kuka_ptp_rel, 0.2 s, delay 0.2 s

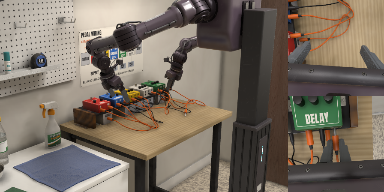R joints 46 49 -74 83 -45 -32 105, 541 -264 99, 35 -1 -94, -1 -100 0, 13. L joints 50 60 -67 84 -73 11 6, 444 267 183, -10 -46 -88, -98 21 0, 110. Torso joints 913. Base. Camera -834 1639 741, 61 -74 -28, -77 -64 1

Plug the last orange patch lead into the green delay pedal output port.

R: PTP_REL {A1 0.62, A2 -1.31, A3 0.19, A4 -2.40, A5 -0.28, A6 0.69, A7 -0.85}
R: GRIP(0.2)
L: PTP_REL {A1 0.22, A2 -0.42, A3 -0.12, A4 -0.66, A5 -0.19, A6 0.03, A7 -0.21}
